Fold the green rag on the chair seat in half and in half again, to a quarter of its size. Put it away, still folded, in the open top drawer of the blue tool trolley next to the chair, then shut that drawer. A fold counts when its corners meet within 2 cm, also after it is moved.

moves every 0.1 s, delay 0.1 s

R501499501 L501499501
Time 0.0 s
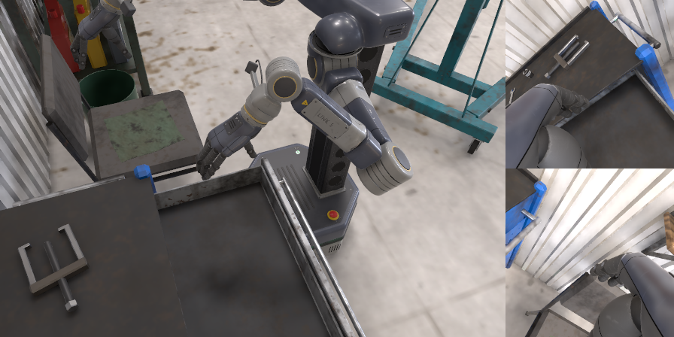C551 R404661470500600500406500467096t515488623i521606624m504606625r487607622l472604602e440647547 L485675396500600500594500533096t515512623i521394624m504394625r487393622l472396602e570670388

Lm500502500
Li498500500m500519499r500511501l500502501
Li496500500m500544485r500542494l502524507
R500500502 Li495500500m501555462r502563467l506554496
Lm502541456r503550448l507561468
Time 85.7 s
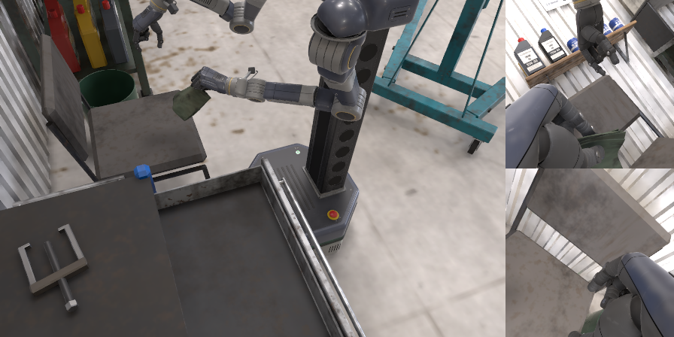C551 R409708558499600500407499463036t515512625i515581625m507544574r490540566l479539560e491701594 L449730531427564522562577482000t515467625i517450625m506455563r490457556l478458551e573707483

R501480499e501480500 L501480499e499480500
R501479499e501480500 L501479499i504519491e500480500
R501478500e500480500 L501478500e500480500
R501479500e500480500 L501479500t502480493i504520491e500480500
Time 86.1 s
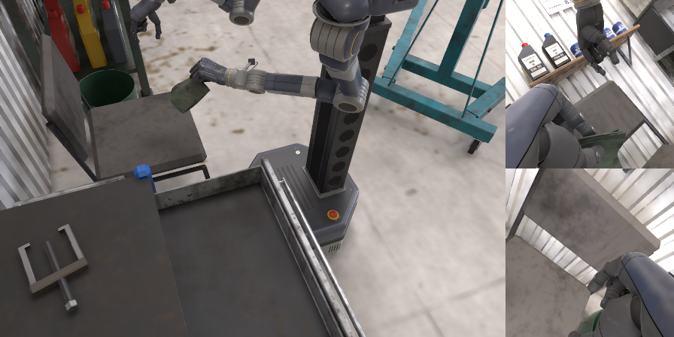C551 R409699558499600500407499463036t515512625i515581625m507544574r490540566l479539560e491692594 L449721531427564522562577482000t515467625i517450625m506455563r490457556l478458551e573698483

R501479499e501480500 L501480499e500480500
R501479499e501480500 L501479499e500480500
R501479499e501480500 L501479500e500480500
R502481500e502480500 L501481500e499480500
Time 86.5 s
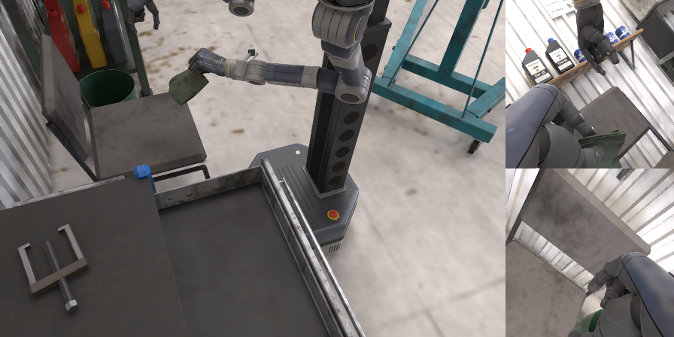C551 R409690558499600500407499463036t515512625i515581625m507544574r490540566l479539560e491683594 L449712531427564522562577482000t515467625i517451625m506455563r490457556l478458551e573689483

R502484500e504482499 L501484499e498481498
R501487499e503485498 L501488499e498484497
R501491499e501490499 L501491500e499490499
R501495500e500496500 L501495499e500495500
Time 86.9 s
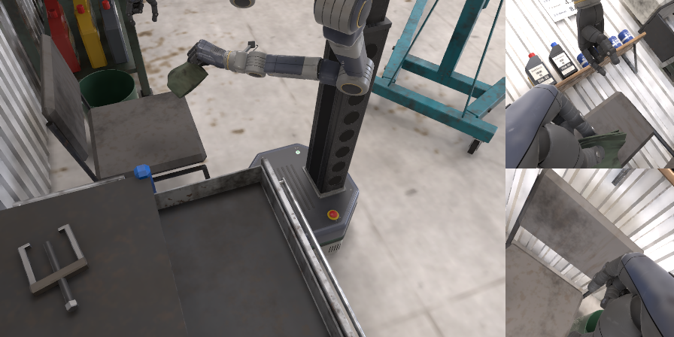C551 R409684558499600500407499463036t515512625i515581625m507544574r490540566l479539560e492677593 L449706531427564522562577482000t515467625i517451625m506455563r490457556l478458551e572682483

R501497500 L501497499
hold
hold
hold
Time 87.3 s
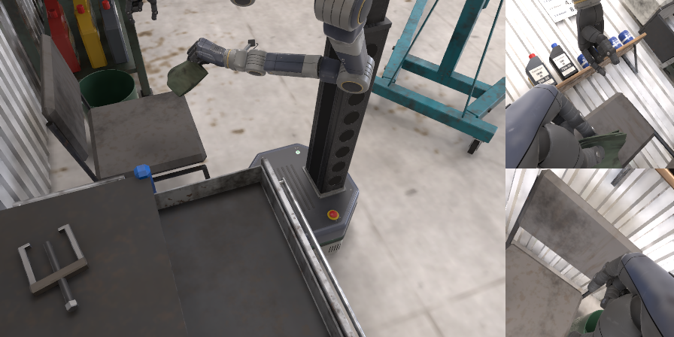C551 R409684558499600500407499463036t515512625i515581625m507544574r490540566l479539560e492677593 L449705531427564522562577482000t515467625i517451625m506455563r490457556l478458551e572682483

hold
hold
hold
hold
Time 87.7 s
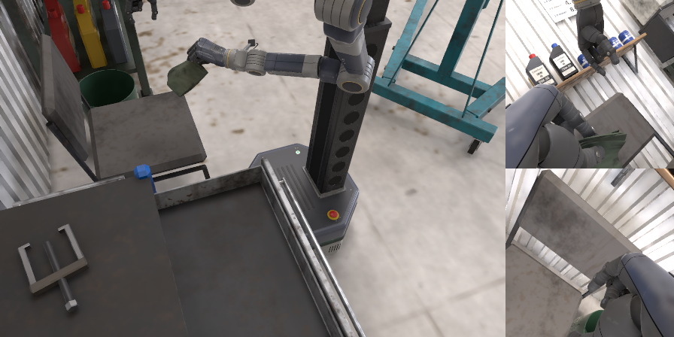C551 R409683558499600500407499463036t515512625i515581625m507544574r490540566l479539560e492677593 L449705531427564522562577482000t515467625i517451625m506455563r490457556l478458551e572682483

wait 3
L501499498
L499495489500499499500
L496490478501498498500
L494485468502496496500
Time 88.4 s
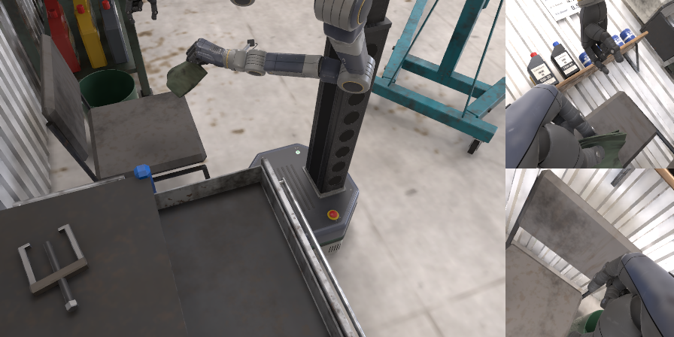C551 R409683558499600500407499463036t515512625i515581625m507544574r490540566l479539560e492677593 L448703527427565521563576483000t515467625i517451625m506455563r490457556l478458551e573681482

L492482459503495495500
L491481454503495495500
L490479452502495495500
L490479451502494494500
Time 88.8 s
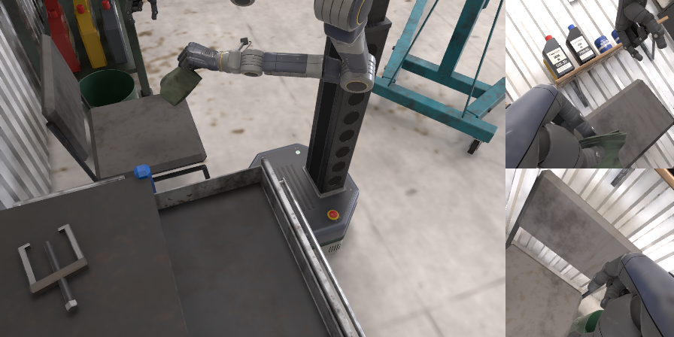C551 R409683558499600500407499463036t515512625i515581625m507544574r490540566l479539560e492677593 L444695507431570519570571491000t515467625i517451625m506455563r490457556l478458551e573681483

L490479451503494494500e488502505
L492480451503493495500e485504502
L494480450503492495500
L498481450503492495500e484505498
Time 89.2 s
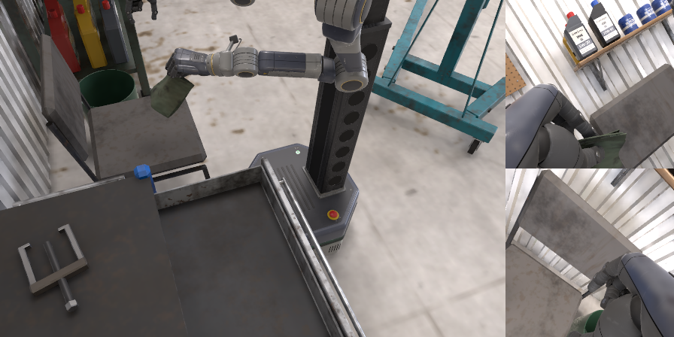C551 R409683558499600500407499463036t515512625i515581625m507544574r490540566l479539560e492677593 L440687486436575515576565502000t515467625i517451625m506455563r490457556l478458551e567682485

L501482450503491496500e485507492
L505484450502489497500e488505496
L508485450502487497500e489502501
L512487451502486497500e490499505
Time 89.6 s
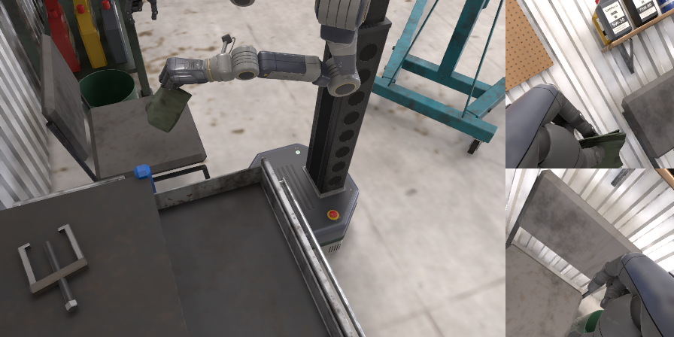C551 R409683558499600500407499463036t515512625i515581625m507544574r490540566l479539560e492677594 L441680463439578508578560517000t515467625i517451625m506455563r490457556l478458551e562684483

L515488451502486498500e492498506
L519490451502485498500e493498508
L521491452502484499500e492497509
L522492452501484499500e491498507
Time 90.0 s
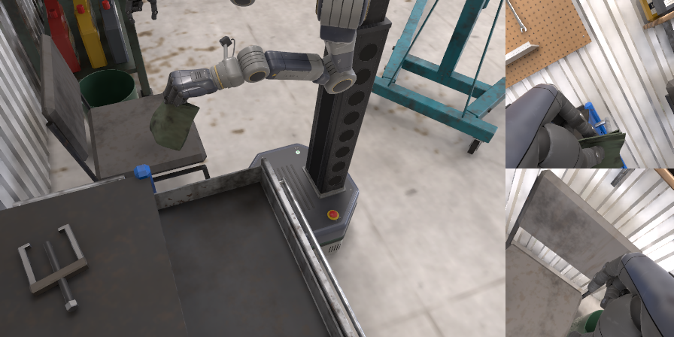C551 R409683558499600500407499463036t515512625i515581625m507544574r490540566l479539560e492677594 L448675442440580497574557536000t514467625i517451625m506455563r490457556l478458551e559683487

L522493453501484499500e489500502
L521494452501485499500e488503496
L520496451501485499500e487505489
L520497451501485499500e488507484
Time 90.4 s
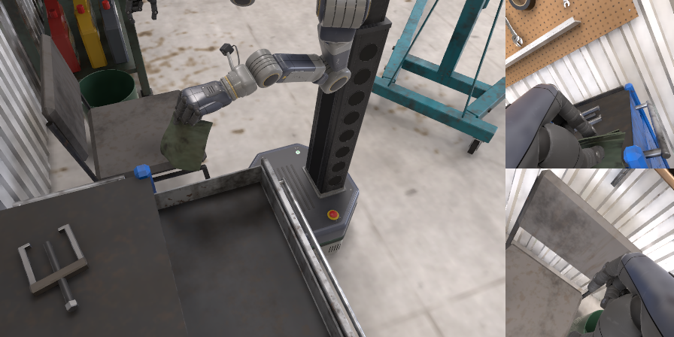C551 R409683558499600500407499463036t515512625i515581625m507544574r490540566l479539560e492677594 L457673420444581485564554554000t514467625i517451625m506455563r490457556l478458551e554685485

L519498451501486500500e490508479
L518499451501487500500e493508474
L518501450500487500500e496508469
L517502450500487499500e499507467
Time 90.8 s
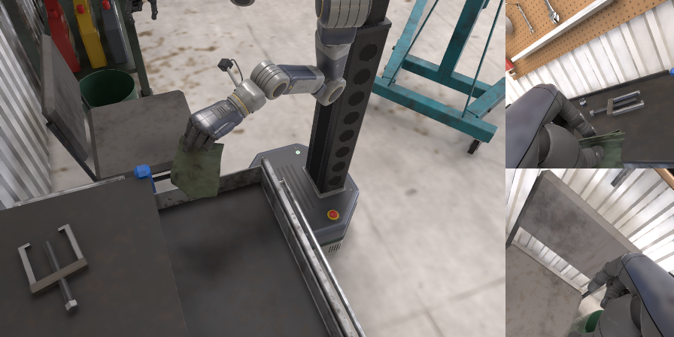C551 R409683558499600500407499463036t515512625i515581625m507544574r490540566l479539560e492677594 L465673398448582475552553566000t514467625i517451625m506455563r490457556l478458551e550688474

L517504450500488500500e502505464
L516504450500488500500
L515504451500488500500
L516504450500488500500
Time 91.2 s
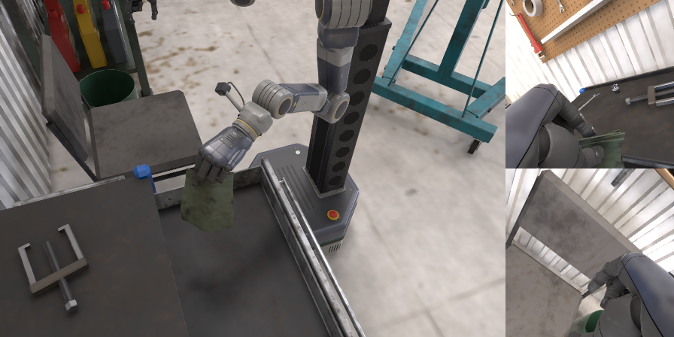C551 R409683557499600500407499463036t515512625i515581625m507544574r490540566l479539560e492677594 L472675375454582466540553575000t514467625i517451625m506455563r490457556l478458551e552690458

L516504450499489500500e508497464
L516505451499489500500
L516505451500488500500
L515506451500488500500
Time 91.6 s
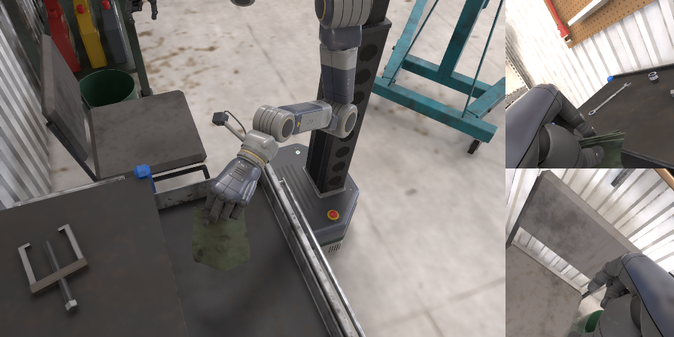C551 R409683557499600500407499463036t515512625i515581625m507544574r490540566l479539560e492677593 L479677353461582459526553581000t514467625i517451625m506455563r490457556l478458551e555688442

L516508451500489500500
L517511453499489500500
L519516457499488500500e500493481
L520527467500489500500
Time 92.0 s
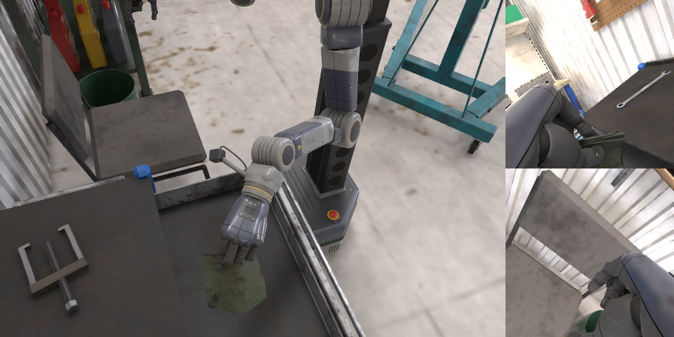C551 R409683557499600500407499463036t515512625i515581625m507544574r490540566l479539560e492677593 L486682332469582453511553584000t514467625i517450625m506455563r490457556l478458551e555685432

L521537477500491500500
L516546489499494501500
L510549497499497500500
L504546502
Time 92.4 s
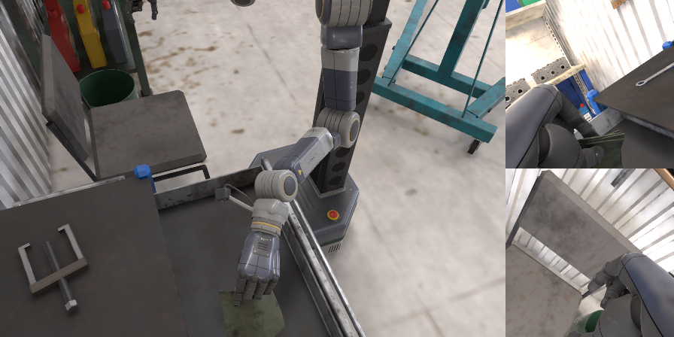C551 R410683557499600500407499463036t515512625i515581625m507544574r490540566l479539560e492677593 L493701325473582450503553585000t514467625i517450625m506455563r490457556l478458551e553687436

L500539505500499500500
L496531513
L491525521
L490522525
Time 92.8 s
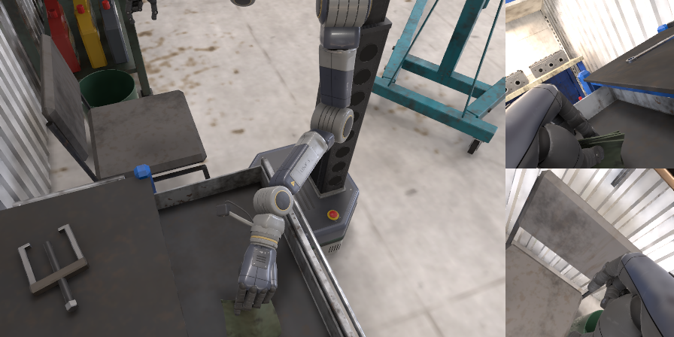C551 R409683557499600500407499463036t515512625i515581625m507544574r490540566l479539560e492677593 L491716330473582450503553585000t514467625i517450625m506455563r490457556l478458551e551688443

L490522525
L489521526
L489520526
L489518527
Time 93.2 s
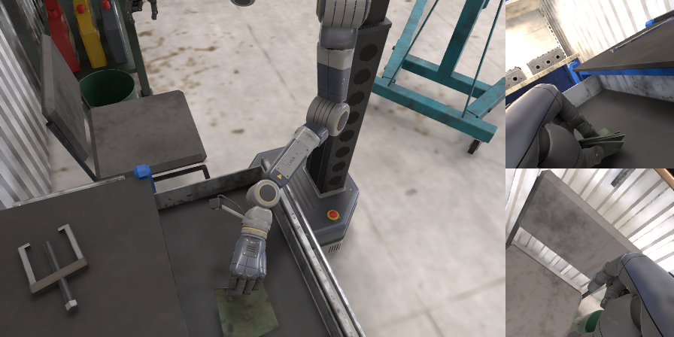C551 R409683557499600500407499463036t515512625i515581625m507544574r490540566l479539560e492677593 L486726341474582449502553585000t514467625i517451625m506455563r490457556l478458551e550690450

L488516527
L489512524
L491509520
L494507516
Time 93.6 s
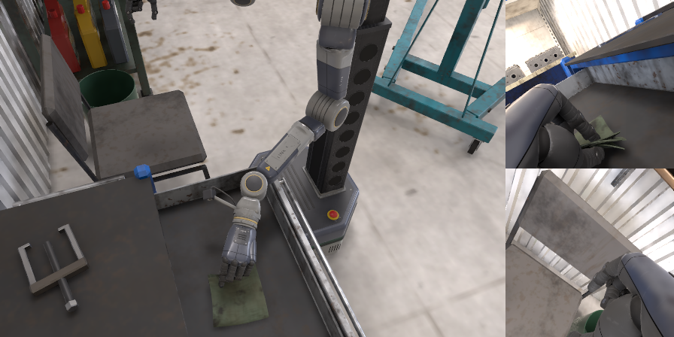C551 R409683558499600500407499463036t515512625i515581625m507544574r490540566l479539560e492677593 L481731352474582449502554584000t514468625i517451625m506455563r490457556l478458551e550690455

L496505511
L498503506501501500500
hold
hold
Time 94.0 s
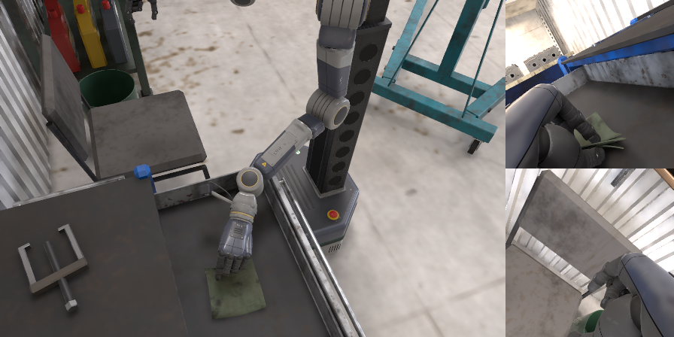C551 R409683558499600500407499463036t515512625i515581625m507544574r490540566l479539560e492677593 L480733355473582450503553585001t514469625i517452625m506455563r490457556l478458551e551690456

hold
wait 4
L500499500
L500498501t502486496i502509496m500500502r500501502l500500501
L500498502t501502499i499487502m500501507r500503503l501501504
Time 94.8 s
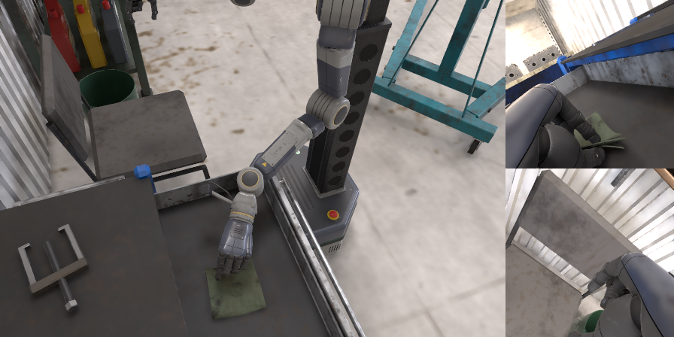C551 R409683558499600500407499463036t515512625i515581625m507544574r490540566l479539560e492677593 L480732355473582450503553585001t514469625i517452625m506455563r490457556l478458551e551690456

L500498503t501515500i498474502m500500508r500502508l501502507
L499497504t501518499i498471500m500500506r500501505l500501504
L498497505t500514500i498479499m500500502r500500503
L498497506i500491499m500500502r500500502l500500502
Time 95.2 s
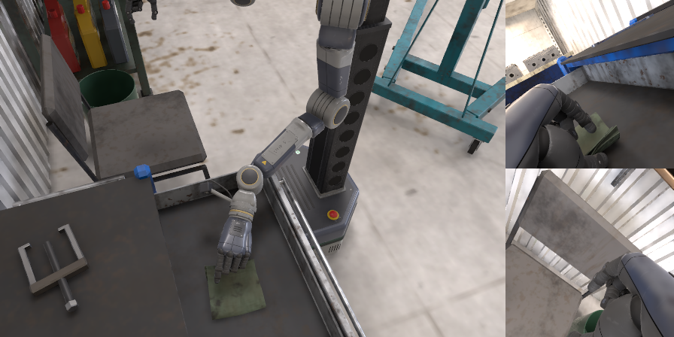C551 R409683557499600500407499463036t515512625i515581625m507544574r490540566l479539560e492677593 L479732356473582450503553585028t515483625i516425626m506456571r490460563l478460557e551690457

L497497507i500498500m500501503
L497497507r500500502
L497496508r500500502
L497494509l501501501
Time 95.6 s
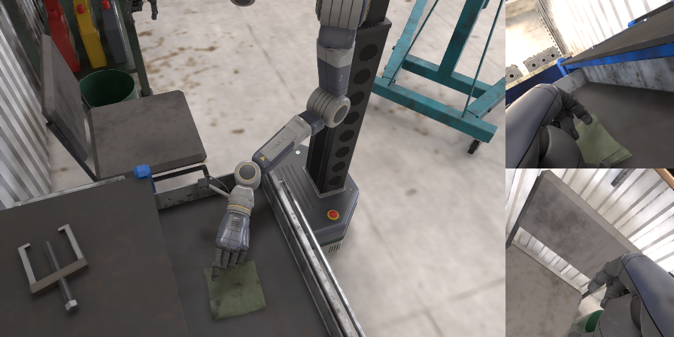C551 R409683557499600500407499463036t515512625i515581625m507544574r490540566l479539560e492677593 L478731359473582450503553585033t515486625i515421626m506457574r490460565l478460559e551690459

L497490509
L501480507502499499500
L505467506504499498500
L510458507507500496500
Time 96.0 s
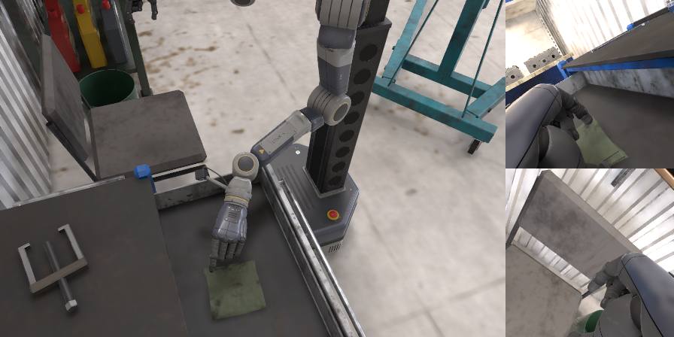C551 R409683557499600500407499463036t515512625i515581625m507544574r490540566l479539560e492677593 L477724363475584451503551586033t515486625i515421626m506457574r490460566l479461560e552690461

L515454510508500495500
L525460514509501495500
L535471517509501495500
L543483517508500496500e500496531
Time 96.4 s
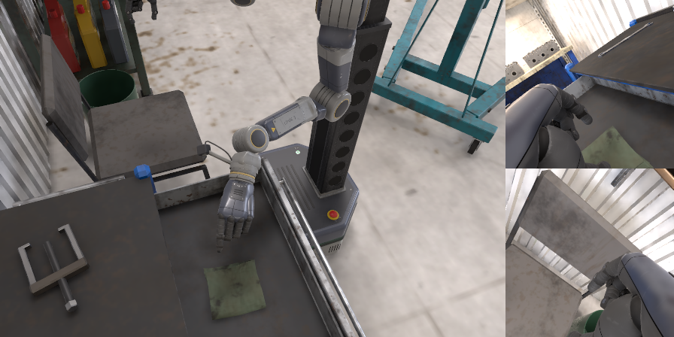C551 R409683557499600500407499463036t515512625i515581625m507544574r490540566l479539560e492677593 L486706369480591462506539592033t515486625i515421626m506457574r490460566l479461560e553689467

L548493517508500496500
L549498518507500496500
L548499518507501496500
L549499517507500496500
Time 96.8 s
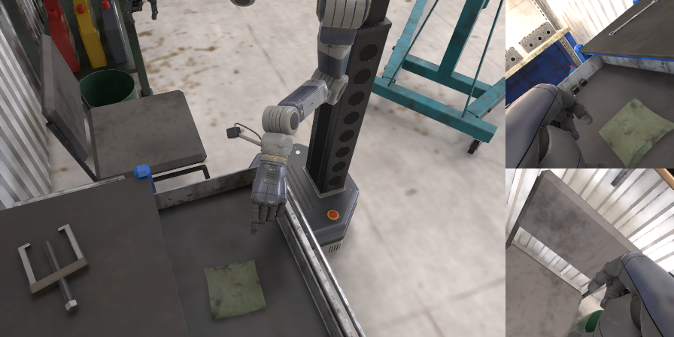C551 R409683558499600500407499463036t515512625i515581625m507544574r490540566l479539560e492677594 L506703377485595473509528596033t515486625i515421626m506457574r490460566l479461560e553686483

L549499517507500496500
L549500518507500495500
L549500518507500495500e492492517
L549501517507500496500
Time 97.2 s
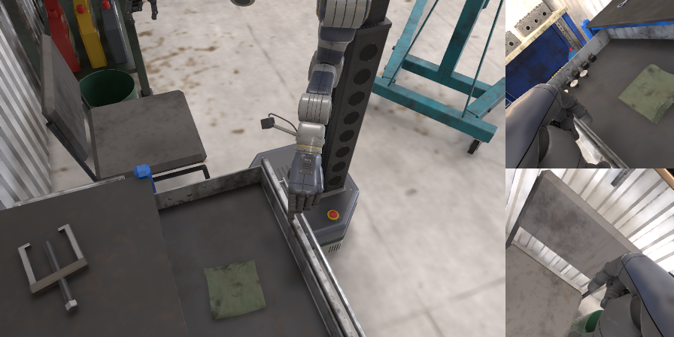C551 R409683558499600500407499463036t515512625i515581625m507544574r490540566l479539560e492677594 L528703386491598483510518598033t515486625i515421626m506457574r490460566l479461560e551681493

L548505517507500496500
L542518515507500496500
L533532512507500497500
L521543507505500498500
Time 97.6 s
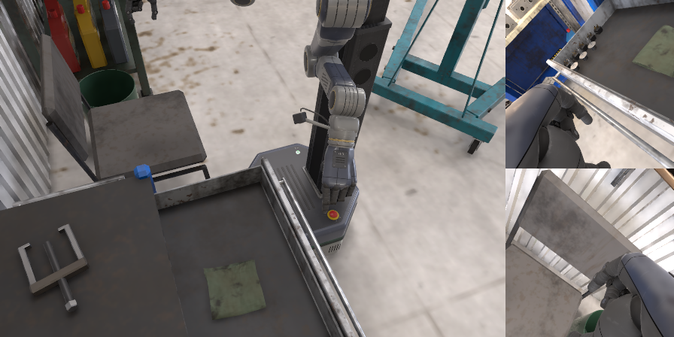C551 R409683558499600500407499463036t515512625i515581625m507544574r490540566l479539560e492677594 L547708393497600493511507599033t515486625i515421626m506457574r490460566l479461560e548679497

L511548503503500498500e498497505
L506545501502500498500e498499501
L504538500502500499500
L502530500501500499500
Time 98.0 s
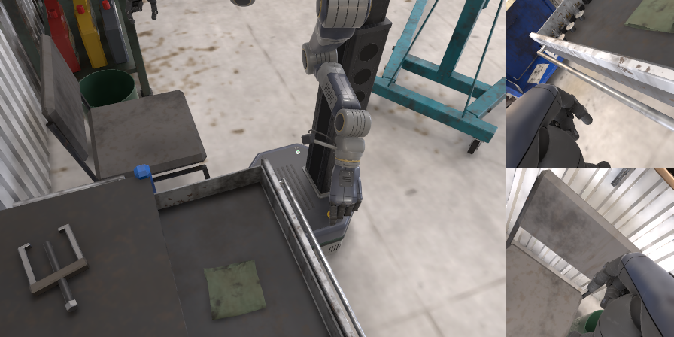C551 R409683558499600500407499463036t515512625i515581625m507544574r490540566l479539560e492677594 L552728395499600499511501599033t515486625i515421626m506457574r490460566l479461560e548679497

L502522500501500499500
L502512500
hold
hold
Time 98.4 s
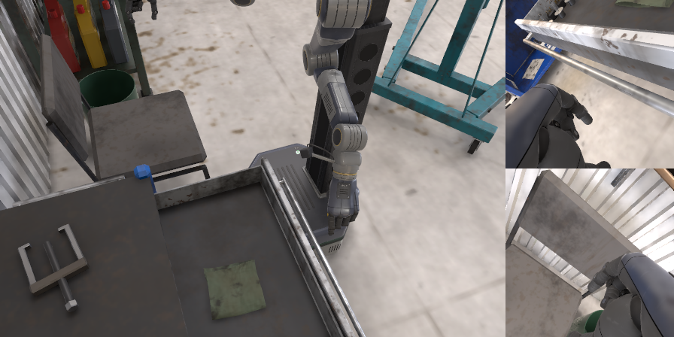C551 R409683558499600500407499463036t515512625i515581625m507544574r490540566l479539560e492677594 L552736395500600500511500599033t515486625i515421626m506457574r490460566l479461560e548679497

hold
L494500498
L488500496
L487500495
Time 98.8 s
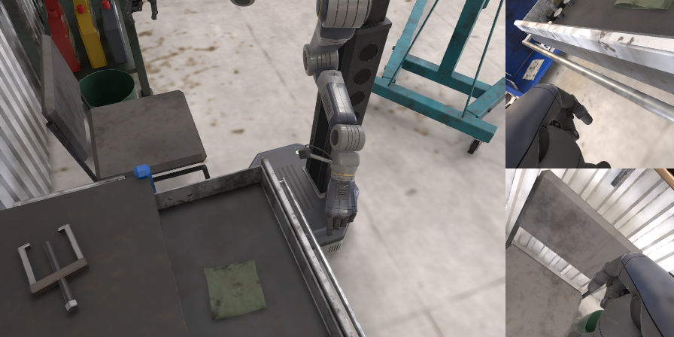C551 R409683558499600500407499463036t515512625i515581625m507544574r490540566l479539560e492677594 L549736394500600500511500599033t515486625i515421626m506457574r490460566l479461560e548679496

L487500495500501500500
L484500494500503500500
L479500492500505501500
L471500489500507501500
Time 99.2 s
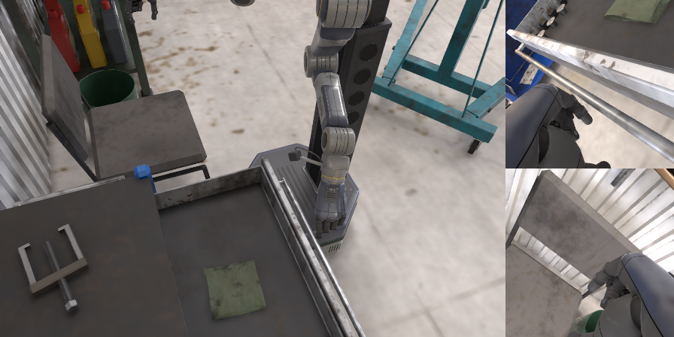C551 R409683558499600500407499463036t515512625i515581625m507544574r490540566l479539560e492677594 L542736391500600500515500599032t515486625i515422626m506457574r490460566l479461560e549681494

L461500487500509501500
L455500485500511500500
R500500499 L453500485500512500500i501498500
L452500485500512500500
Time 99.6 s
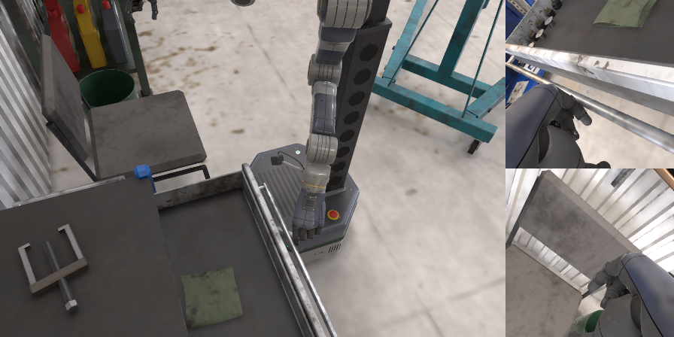C551 R410683557499600500407499463036t515512625i515581625m507544574r490540566l479539560e492677593 L525736385500600500529500596032t515486625i514421626m506457574r490460566l479461560e551685485

L453499485500512500500i502498500
L454499485500512500500
L454500485500512500500
L453500485500512500500
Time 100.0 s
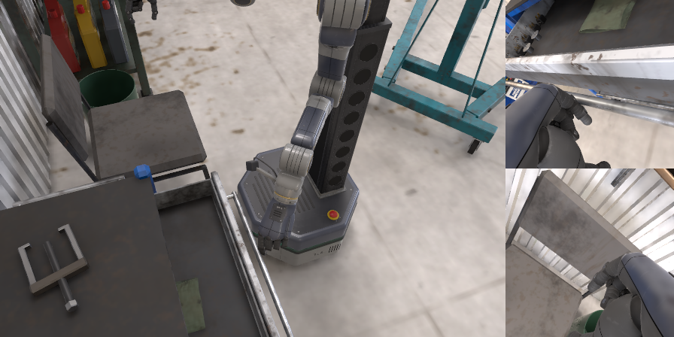C551 R410683557499600500407499463036t515512625i515581625m507544574r490540566l479539560e492677593 L505736378500600500544500590032t515486625i515421625m506457574r490460566l479461560e552689471

L453499485500512500500
L456499486500511501500i502498500
L460500488500510501500
L467499490500509500500
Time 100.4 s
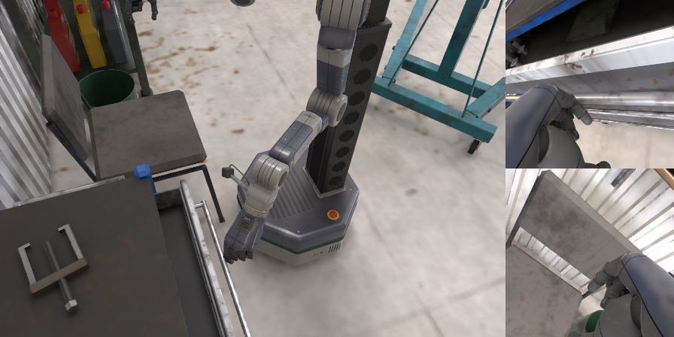C551 R409683557499600500407499463036t515512625i515581625m507544574r490540566l479539560e492677593 L486736372500600500557500582032t515486625i516421625m506457574r490460566l479461560e549690455

L473499492500507500500
L481499494500505500500e497497480
L487499496
L495500497500502500500i500498500
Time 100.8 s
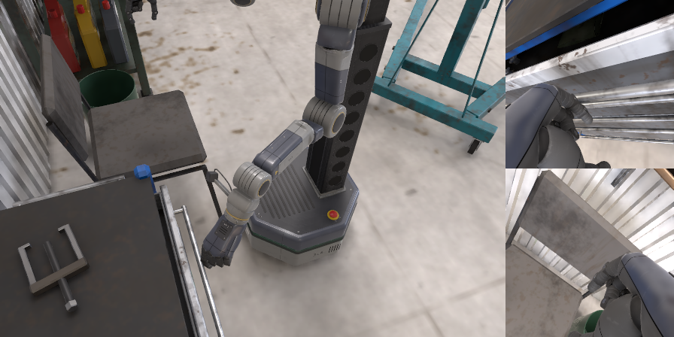C551 R409683557499600500407499463036t515512625i515581625m507544574r490540566l479539560e492677593 L477736369500600500563500577033t515486625i516421625m506457574r490460566l479461560e547689446

hold
Li499498500
hold
L500499500
L498499499
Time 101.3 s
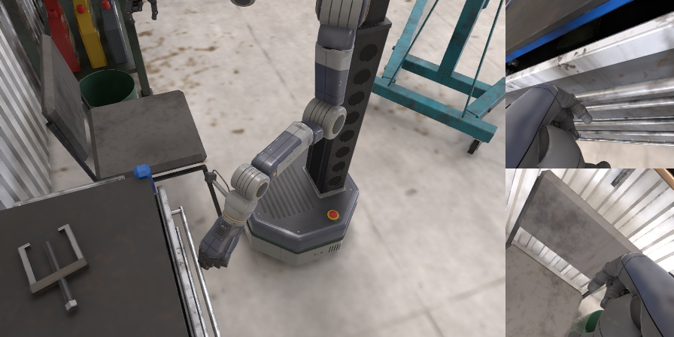C551 R409683557499600500407499463036t515512625i515581625m507544574r490540566l479539560e492677593 L477736369500600500564500577033t515486625i515420625m506457574r490460566l479461560e547689445

L496500498
L495500498
L495500498
L494500498
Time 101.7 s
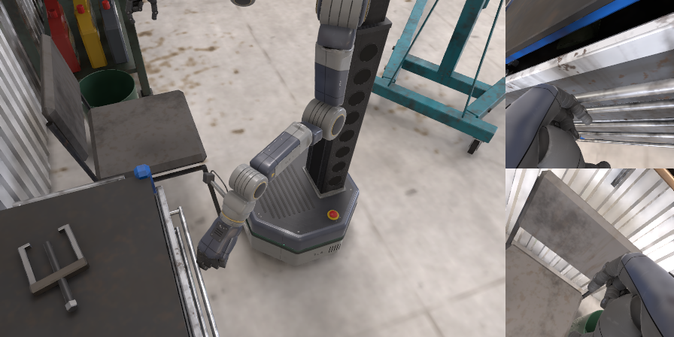C551 R410683557499600500407499463036t515512625i515581625m507544574r490540566l479539560e492677593 L475736368500600500564500577033t515486625i515421625m506457574r490460566l479461560e546689444

L494500498
L495499498
L496499498i500501500
L496499498
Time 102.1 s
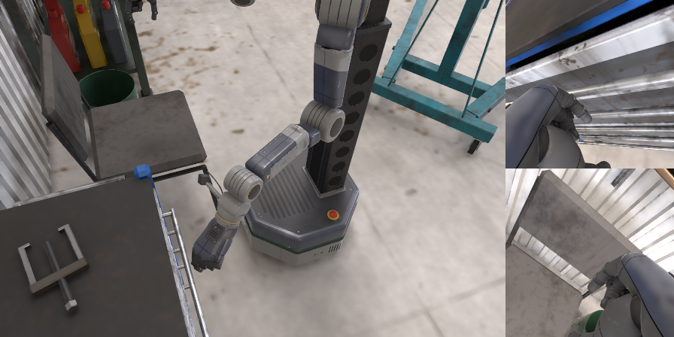C551 R409683557499600500407499463036t515512625i515581625m507544574r490540566l479539560e492677593 L472736367500600500564500577034t515486625i515419625m506457574r490460566l479461560e545688441

L496499498
L496499498i500501500
L495500499
L494500499
